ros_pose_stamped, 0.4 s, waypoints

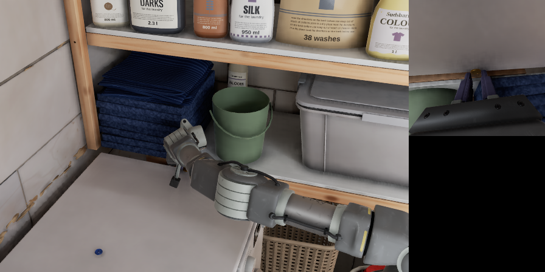R 169 -743 6, -33 -55 -77, 86 -51 0, 22. Camera 658 359 872, -38 -76 -53, -89 45 0
pose: {position: {x: 0.1694, y: -0.7434, z: 0.0062}, orientation: {x: 0.818, y: 0.463, z: -0.298, w: 0.169}}
gripper: {position: 0.0223}

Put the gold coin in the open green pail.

pose: {position: {x: 0.1718, y: -0.7415, z: 0.0167}, orientation: {x: 0.818, y: 0.463, z: -0.297, w: 0.169}}
gripper: {position: 0.0200}
